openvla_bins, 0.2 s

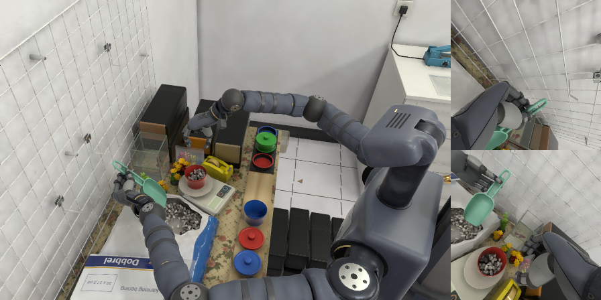R -98 -22 1293, -8 74 66, -99 -16 5, 45, tips 15 17 125, 24 76 125, 6 76 125, -10 40 66, -21 39 60. L -314 72 1147, -11 -75 66, 83 -44 -35, 0, tips 14 -39 124, 21 -53 125, 3 -51 126, -12 -49 119, -28 -47 109. Base. Camera 1044, 3 -74 -67

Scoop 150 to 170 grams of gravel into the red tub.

128 128 128 128 128 128 118 128 128 128 128 128 128 128 128 128 128 128 128 128 128 128 136 138 134 130 121 148 0 128 128 128 128 128 128 128 128 128 128 128 128 128 128 128 128 128 128
